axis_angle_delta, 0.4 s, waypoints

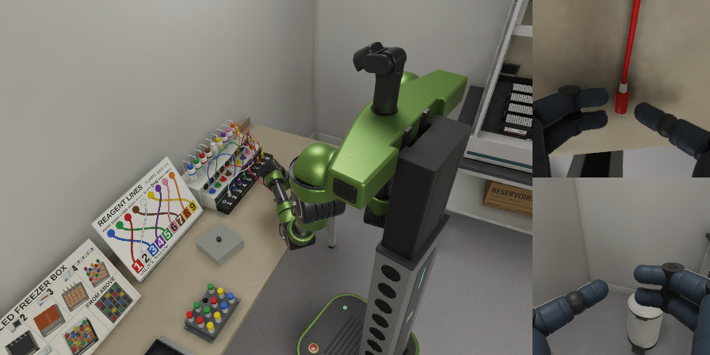R 329 -639 930, 53 -84 -7, -84 -54 8, 22, tips 0 -20 130, 12 19 131, -12 19 131. L 480 -122 820, -13 3 -99, -9 -100 -2, 22, tips 0 20 129, 12 -19 131, -12 -19 130. Base. Camera -358 844 2121, 53 -53 -67, -75 -66 -7

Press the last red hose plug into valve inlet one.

right position: 0.0 0.0 0.0; gripper: 2.2; thumb: 0.0 0.0 0.0; index: 0.0 0.0 0.0; middle: 0.0 0.0 0.0
left position: 0.0 0.0 -2.6; rotation: -0.93 0.23 0.27 0.1; gripper: 2.2; thumb: 0.0 -0.1 0.0; index: 0.0 0.0 0.0; middle: 0.0 0.0 0.0
base: 0.0 0.0 0.0
